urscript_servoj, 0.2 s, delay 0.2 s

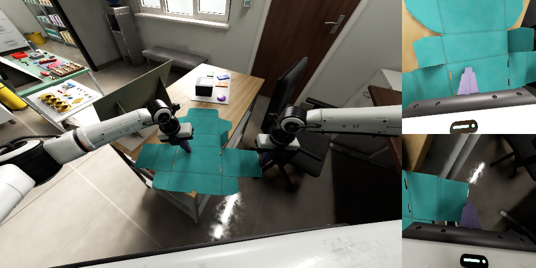R joints 96 62 -122 113 -98 64 -116, 392 -307 810, 0 0 -100, -20 -98 0, 0. L joints 66 21 -81 85 -108 72 -129, 496 7 816, 7 -28 -96, -19 -95 26, 0. Torso joints 371. Base. Head -7 50. Camera 145 -10 1336, 64 -8 -76, -12 -99 0
servoj([1.6784, 1.0774, -2.1366, 1.9680, -1.7161, 1.1196, -2.0266]) # right
rq_move(255) # right
servoj([1.1582, 0.3744, -1.4095, 1.4899, -1.8848, 1.2581, -2.2456]) # left
rq_move(255) # left
set_torso([0.371])
set_base([0.000, 0.000, 0.0000])
set_head([-0.1210, 0.8692])

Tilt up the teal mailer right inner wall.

servoj([1.7134, 1.0955, -2.1103, 1.9887, -1.6767, 1.1582, -2.0398]) # right
servoj([1.1508, 0.3742, -1.4171, 1.4822, -1.8918, 1.2543, -2.2489]) # left
set_base([0.000, 0.000, -0.0001])
